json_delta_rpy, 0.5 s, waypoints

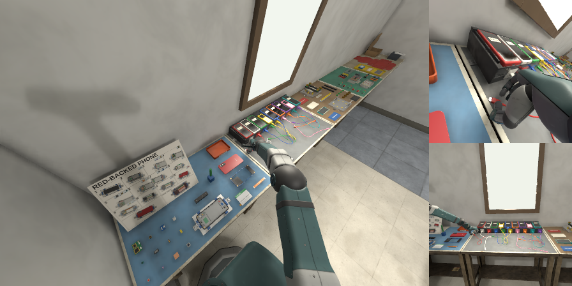R 561 575 8, -11 18 -98, 85 52 0, 6, tips 18 31 106, 18 63 107, 6 43 74. Base. Head 52 50. Camera -12 234 825, 40 51 -77, 79 -62 0

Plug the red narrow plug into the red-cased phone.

{"arm": {"position": {"x": -1.2, "y": 1.5, "z": -13.7}, "rotation": {"roll": -0.1, "pitch": 0.1, "yaw": 0.2}, "grip": 0.09, "thumb": {"thumb_x": 0.0, "thumb_y": -1.4, "thumb_z": 0.5}, "index": {"index_x": 0.0, "index_y": 0.9, "index_z": 0.4}, "middle": {"middle_x": 0.0, "middle_y": 1.0, "middle_z": 1.0}}}
